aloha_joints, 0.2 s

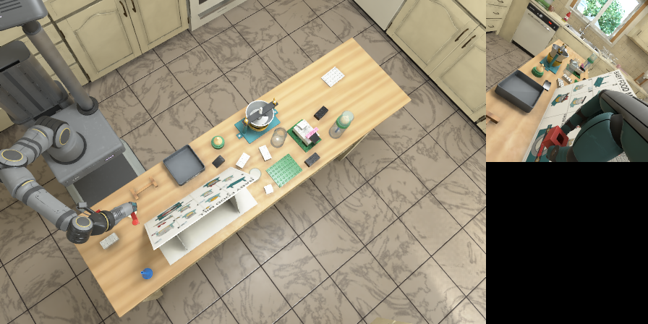R joints 53 45 76 78 1 75 -65, 485 82 217, -12 16 -98, 16 98 14, 9, tips 13 24 104, 13 53 105, 6 38 52. Torso joints 525. Base. Camera 866 174 1500, -22 24 -95, 59 80 7
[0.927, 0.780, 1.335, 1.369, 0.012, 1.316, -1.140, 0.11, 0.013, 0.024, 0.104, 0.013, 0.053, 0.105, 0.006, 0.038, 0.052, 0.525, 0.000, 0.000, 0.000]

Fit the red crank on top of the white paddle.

[0.927, 0.779, 1.335, 1.370, 0.012, 1.315, -1.140, 0.00, 0.016, 0.042, 0.098, 0.016, 0.036, 0.099, 0.006, 0.037, 0.053, 0.525, -0.006, 0.051, 0.000]
